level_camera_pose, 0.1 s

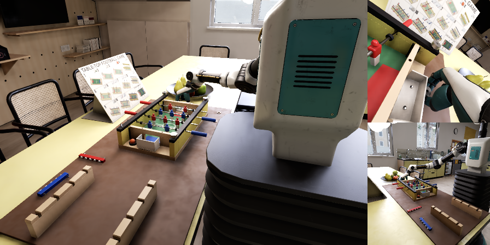R -2 513 1221, 0 100 0, -84 0 54, 17, tips 16 32 124, 24 65 125, 6 63 125, -10 40 64, -21 39 57. Base. Camera 1286, 0 45 90, 100 0 0
R500628555500600500416500554017t500500500i500500500m500500500r500500500l500500500 B500500500

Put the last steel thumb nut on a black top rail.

R499627555500600500416500554001t503527489i498485495m499487494r500500497l501501497
